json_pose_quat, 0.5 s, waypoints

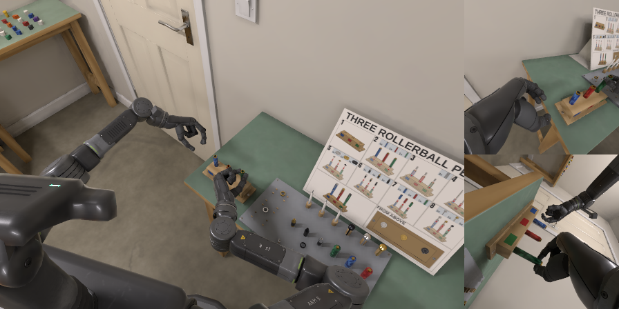R 510 -101 94, 90 -42 -14, 42 91 0, 3, tips 16 33 125, 16 59 126, 7 44 66, -10 41 59, -21 41 53. L 614 89 59, -37 -56 -74, -84 55 1, 30, tips 15 -25 124, 23 -69 125, 6 -69 125, -10 -40 66, -21 -39 60. Base. Camera 17 -259 868, 57 21 -79, 29 -96 -5
{"right": {"position": [0.510, -0.101, 0.094], "rotation": [0.641, 0.163, 0.736, -0.142], "gripper": 0.003, "thumb": [0.016, 0.033, 0.125], "index": [0.016, 0.059, 0.126], "middle": [0.007, 0.044, 0.066], "ring": [-0.010, 0.041, 0.059], "little": [-0.021, 0.041, 0.053]}, "left": {"position": [0.614, 0.089, 0.059], "rotation": [0.316, 0.446, -0.820, 0.168], "gripper": 0.030, "thumb": [0.015, -0.025, 0.124], "index": [0.023, -0.069, 0.125], "middle": [0.006, -0.069, 0.125], "ring": [-0.010, -0.040, 0.066], "little": [-0.021, -0.039, 0.060]}, "base": [0.000, 0.000, 0.000]}

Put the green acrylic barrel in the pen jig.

{"right": {"position": [0.509, -0.101, 0.081], "gripper": 0.000, "thumb": [0.016, 0.040, 0.123], "index": [0.017, 0.052, 0.124]}, "left": {"thumb": [0.015, -0.024, 0.124], "middle": [0.006, -0.070, 0.125], "ring": [-0.010, -0.040, 0.067], "little": [-0.022, -0.039, 0.060]}}
